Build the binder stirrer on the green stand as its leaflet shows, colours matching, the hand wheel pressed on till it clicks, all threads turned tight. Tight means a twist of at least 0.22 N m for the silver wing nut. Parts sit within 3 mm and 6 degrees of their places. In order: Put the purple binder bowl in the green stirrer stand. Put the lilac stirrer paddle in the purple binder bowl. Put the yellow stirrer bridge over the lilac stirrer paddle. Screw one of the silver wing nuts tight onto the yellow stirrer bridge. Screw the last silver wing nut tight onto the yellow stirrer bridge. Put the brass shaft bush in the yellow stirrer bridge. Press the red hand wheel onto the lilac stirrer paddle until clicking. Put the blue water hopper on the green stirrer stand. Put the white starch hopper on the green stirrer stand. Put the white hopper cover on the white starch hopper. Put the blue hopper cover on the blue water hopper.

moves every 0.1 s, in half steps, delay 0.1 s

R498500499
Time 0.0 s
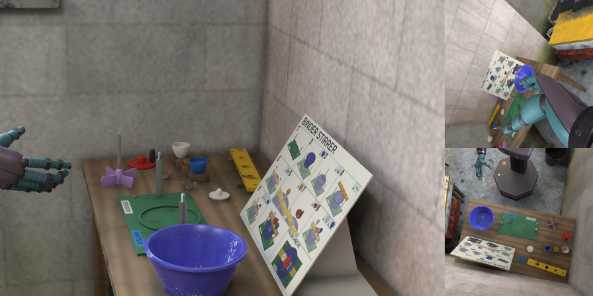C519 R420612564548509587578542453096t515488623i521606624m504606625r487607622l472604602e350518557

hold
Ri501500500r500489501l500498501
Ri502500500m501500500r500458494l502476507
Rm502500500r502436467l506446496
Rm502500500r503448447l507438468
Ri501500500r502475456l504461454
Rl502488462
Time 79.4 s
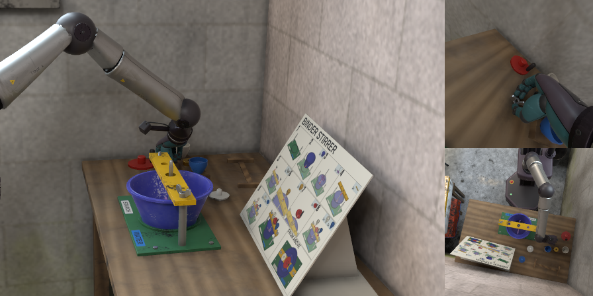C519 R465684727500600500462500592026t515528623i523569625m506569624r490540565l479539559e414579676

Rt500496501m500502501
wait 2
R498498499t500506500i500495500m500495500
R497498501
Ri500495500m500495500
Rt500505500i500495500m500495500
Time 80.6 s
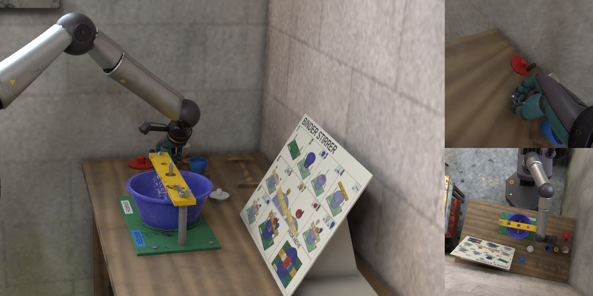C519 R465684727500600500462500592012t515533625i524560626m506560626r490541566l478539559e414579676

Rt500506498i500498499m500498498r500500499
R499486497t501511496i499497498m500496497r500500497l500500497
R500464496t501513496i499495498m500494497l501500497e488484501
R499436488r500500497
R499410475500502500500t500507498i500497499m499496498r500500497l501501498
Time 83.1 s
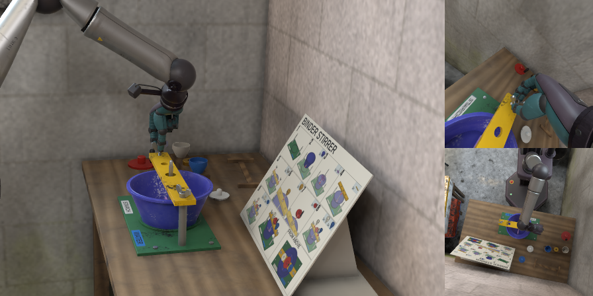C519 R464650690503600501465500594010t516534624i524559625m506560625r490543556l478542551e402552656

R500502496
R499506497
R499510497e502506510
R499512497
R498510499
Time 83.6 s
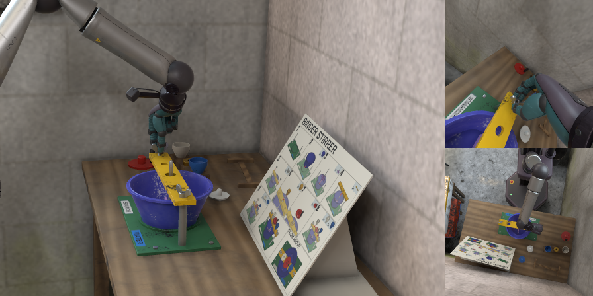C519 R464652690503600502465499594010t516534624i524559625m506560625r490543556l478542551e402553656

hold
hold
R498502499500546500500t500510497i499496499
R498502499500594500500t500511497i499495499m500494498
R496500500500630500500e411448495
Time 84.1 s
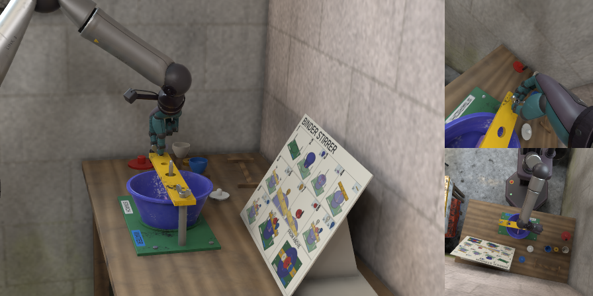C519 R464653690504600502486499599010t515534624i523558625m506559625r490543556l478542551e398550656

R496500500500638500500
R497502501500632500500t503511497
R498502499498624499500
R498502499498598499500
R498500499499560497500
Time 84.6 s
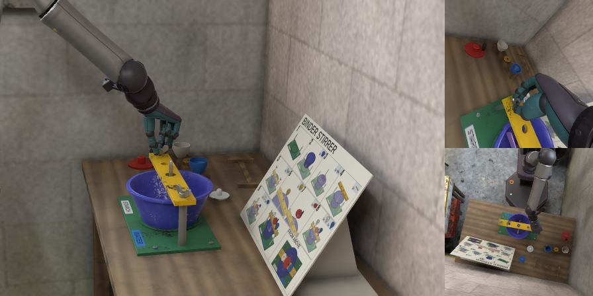C519 R464653691503600497571500571009t513534624i523557625m507560625r490543556l478542551e380543657

Rt505511497
hold
hold
hold
R501498498505500504500t502506499i500498500m500497499
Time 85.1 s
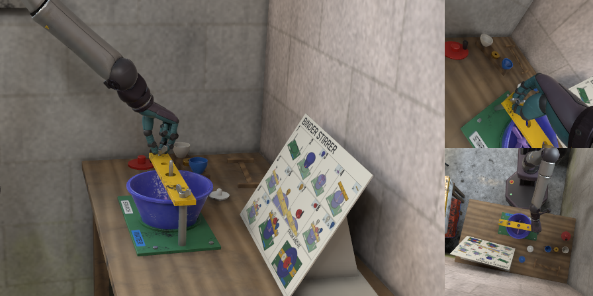C519 R464653691503600497578499562009t514534624i523558625m507560625r490543556l478542551e378542659

R502496496507500508500t499500500i500499500m500499500e505504507
R504492497t500498500i500502500m500502500
R504492502t500496500i500504500m500504500
R497492516502496501500t501490499i501512499m500511499r500499502l500499501
R492496534500490500500t501486500i500515500m500512500r500500504l501498505
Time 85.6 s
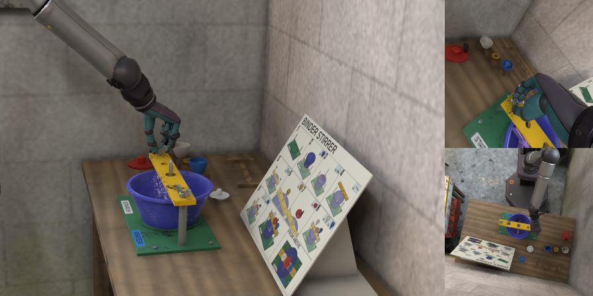C519 R464652691500600500578500562020t513529624i524562625m507564625r490543556l478542551e378543660

R499498544500488500500t502488500i500511500r500498506l500499503
R509500545500486500500t501496500r500499503l501498506
R525500536500486500500r500497504
R536498526500486500500t501504500r500498503
R543498508500488500500t501505500r500499503l500500502
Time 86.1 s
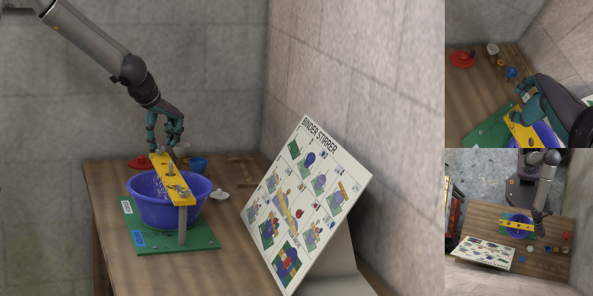C519 R467652700500600499571501570042t514516625i524573625m507573625r490540563l479539558e382546664

R545498491502488501500t501507500r500500502
R536498471503488499500
R525498459501486498500t499506499r500501501
R507498450501486498500t497504499
R491498451500486500500t496501499
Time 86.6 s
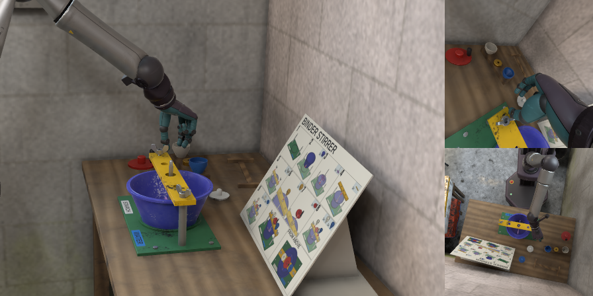C519 R474652696500600500564500576033t518525624i524573625m507573625r490540565l478539559e388548662

R473500456500486500500t495498500
R459500466500486500500t496495501e486484478
R449500486500486500500t498494501e479484483
R446500505500488500500t500493501e477486489
R453500524500488500500e480492495
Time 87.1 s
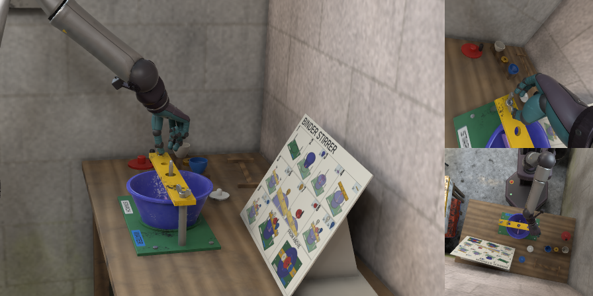C519 R466652691500600500557500582035t512523624i524573625m507573625r490540566l478539559e386544657

R465500536502488501500t502495501e488498503
R483500545502486501500t503497500
R501500547500486500500t505499500
R519500543500486500500
R531500533500486500500t505504500
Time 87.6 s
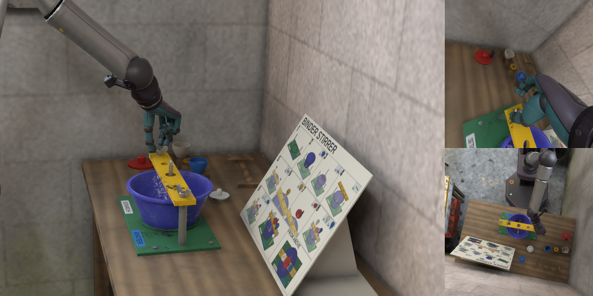C519 R463652699500600499548501588044t514514625i524573625m507573625r490540566l478539559e386545659

R541498516500488500500t503506500
R544498497500488500500t502507500
R540498477500488500500t499507499
R531498464503486499500t497506499
R517500452501486498500t495505499
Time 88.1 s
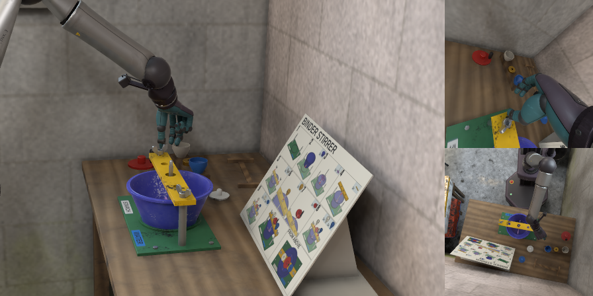C519 R471652700499600499539501592036t521522624i524573625m507573625r490540566l478539559e393549661

R499500446501486498500t494502500
R480500450500488500500t494498500
R462500459500488500500t496496501e488486483
R451500478500486500500t498494501
R446500496500486500500t500494501
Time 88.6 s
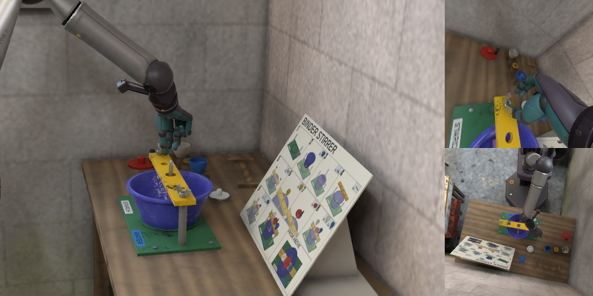C519 R467652691500600500530500595034t512524624i524573625m507573625r490540566l478539559e392547657

R453500515500486500500t501494500
R461500530502488501500t502496500
R475498541502488501500t503497500
R491500547500486500500t505500500
R509500545500486500500
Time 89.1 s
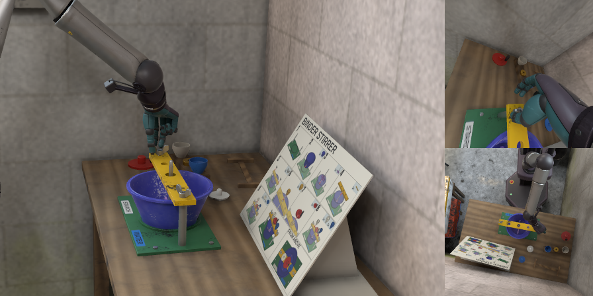C519 R460652697500600500521500598043t512515624i524573625m507573625r490540566l478539559e390546657

R525500536500486500500t505504500
R536498522500488500500t503506500
R545498504500488500500t501507500
R543498485500488500500t499508500
R537498469502486501500t496506500e533520501
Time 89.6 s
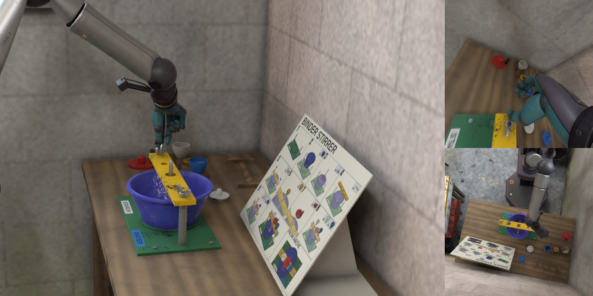C519 R467652702500600499511501599038t520520625i524573625m507573625r490540566l478539559e396551660

R523500453500486500500t494504500
R508500446501486498500
R486500446500488500500t495497500
R469500454500488500500t497495500
R455500469500486500500t498494500
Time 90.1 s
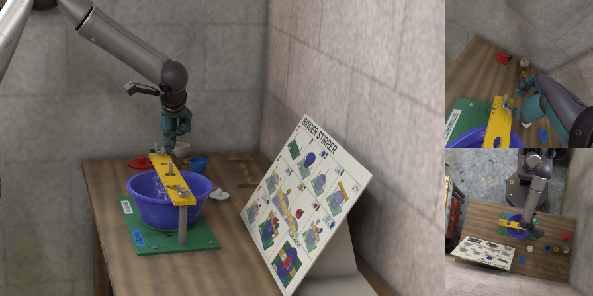C519 R468652693500600499501501600033t513525624i524573625m507573625r490540566l478539559e399551657

R449500486500486500500t500494500
R450500507500486500500t502495500
R455498523500488500500
R468500538500488500500t505498500
R483500545502486501500t505500500
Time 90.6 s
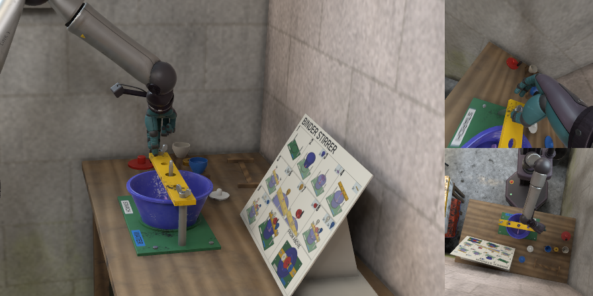C519 R459653694500600499491501600041t512517624i524573625m507573625r490540566l478539559e395548656

R501500547502486501500t505502500e512518526
R518498540500486500500t504505500
R533498527500488500500t502506500
R541498511500488500500t500508500
R544500492500488500500t498507500
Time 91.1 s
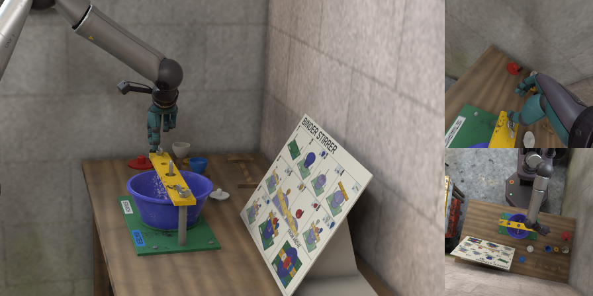C519 R462653702500600499481501598040t520518624i524573625m507573625r490540566l478539559e399553660

R542500474500486500500t496506500
R529500459500486500500t494502500
R516500448501486498500t493499500
R496500445501488498500t495496500
R478500449500488500500t497494500
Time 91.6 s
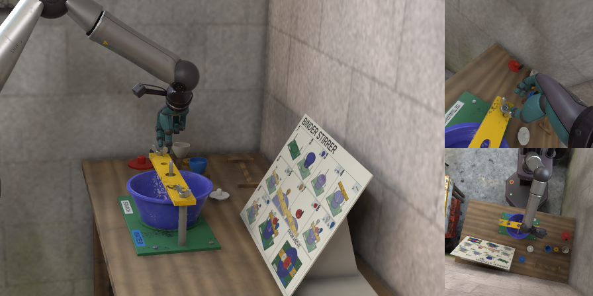C519 R467653695500600499472501596032t513526624i524573625m507573625r490540566l478539559e404555658

R461500465502486501500t499494500
R453500482502486501500t501494500
R453500501500486500500t502496501e479488503
R458498513500488500500t504497501e481492511
R473498514t505499501
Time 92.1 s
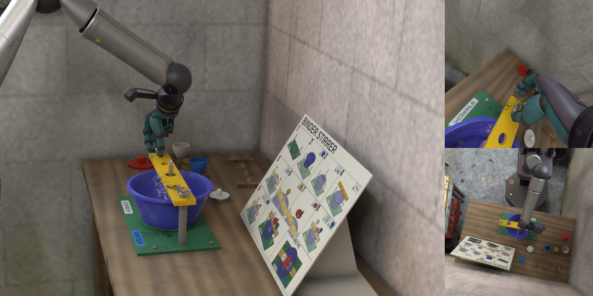C519 R459653692500600500462500593041t510517624i524573625m507573625r490540566l478539559e401552657

R491500505t506502500
R518500486t505503500
R535500475t504505500
R535500475500500500500
Rt499502500
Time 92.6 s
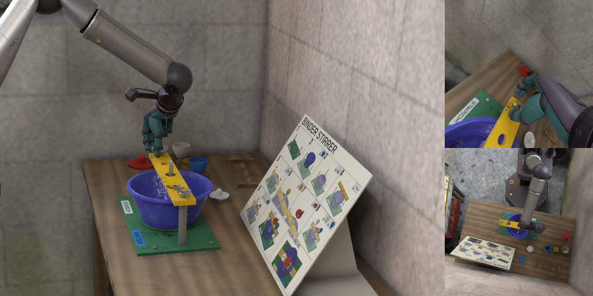C519 R462653691500600500461500592038t517520625i524573625m507573625r490540566l478539559e403554657

hold
hold
hold
R499496497500504500500t499511500i500489500m500489500
R501494498500508500500t500511498i499495499m499495499
R501494498500510500500t500504500i500496500m499496500
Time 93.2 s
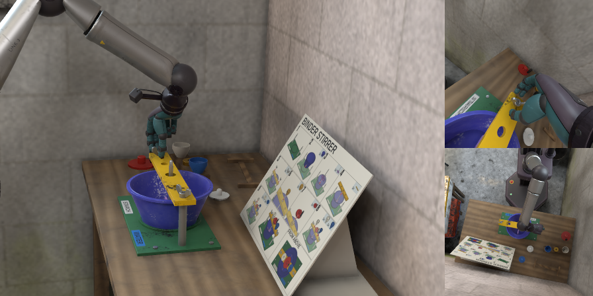C519 R463653690500600500462500592028t515525625i524568626m507568626r490540566l478539559e404554657

R500496500500514500500t500503499i500498499m500498499
R498498499500526500500t501518495i499489498m500489497r500500499l501500499
R498498499500544500500t500503500i500496500m500496500r500500501l501500500
R498498499500568500500i500500501m500500501
R496498503500588500500t501509497i500499499m500496498r500500499l500500499e440464500
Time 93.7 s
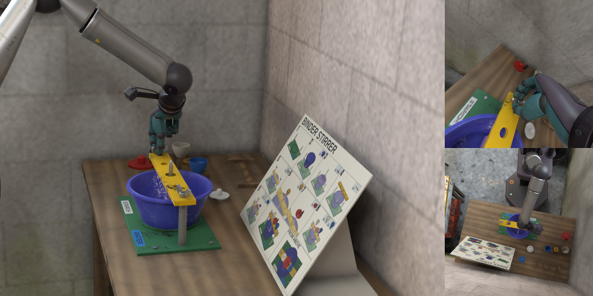C519 R463653690500600499481500598012t515534623i523561624m506563625r490540566l479539559e399551656

R496498503500600500500t503522491i499492496m499490495r500500497l500500497
R499498502501606498500t503521492i499491497
R501498503501606498500m499490497r500500497
R501500503501606498500t501517494m500490496r500500497l501501498
R503500504498602499500t500513496i499499500m500491497l501501498e430490535
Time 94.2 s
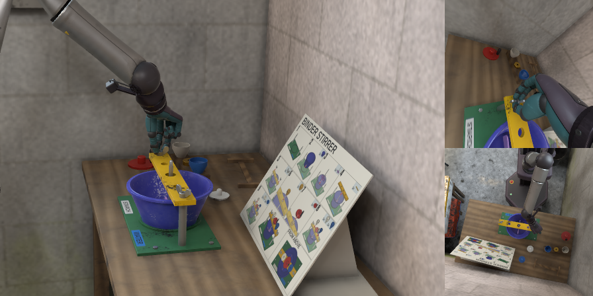C519 R463652691499600500552501585005t516538622i523555622m505561624r490540562l479539556e385543656

R501502503498600499500t499508498i500502501m500495498r500500497l501501498
R504502502498590499500t500507498m500495498l500500498
R504504500499582497500t500504499i501504502m500497499r500501497l500500498e420542614
R505504498499574497500t502502500i501504502m500497499l500500498
R505502498499572497500t502500500i500504501m500498499l500501499
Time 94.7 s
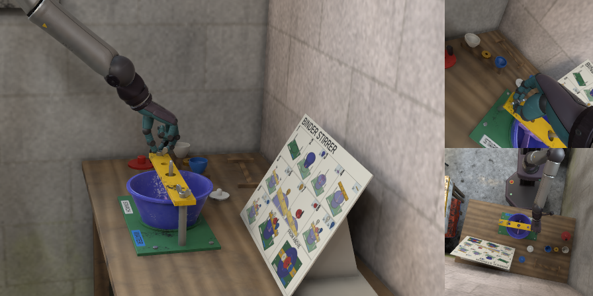C519 R463653691498600500594501534010t513535623i523558624m507563625r490541559l479540553e368548673

R504502497498572499500t504500500i500503500r499501499
R504502497498572499500t505500500r500501501l500500501
R502500496498572499500t506503499r500500502l500499502e434644621
R503500495498572499500t508509499i500498500m498496499
R501500494498560499500t509515496i499495499m498493498r499500500
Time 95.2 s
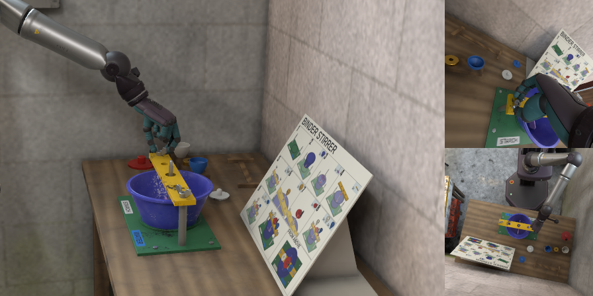C519 R464653692499600501598501482016t510531623i523562625m508563625r490541559l478540553e353573700

R501500494498546499500t511521494i499492498m498489496r500501498l500501499
R499500493498534499500t508518494i499494498m499490496l501501498
R499500493498528499500t508514496i500498499m499491497r500501498
R499500493499526502500t508511498i501502501m498492498r500501498l500501498
R499500493499526502500t509508498i501504501m498493498
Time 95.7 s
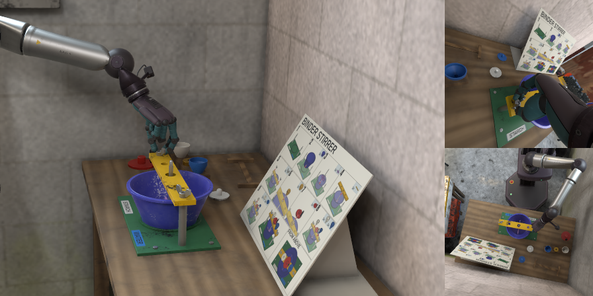C519 R465652692501600501589500455011t507533623i522554623m508564625r490542557l479541552e351586706

R500502491499526502500t509506499i501504501m498494498
R498502490499526502500t510505499i500503501m498495498l500500501
R498502490499526502500t510504500i500502501m498496499r500499502l501499502
R498502490499528502500r500499503e509538513
R497502492499528502500t511506500m498495499l501499502e514538513
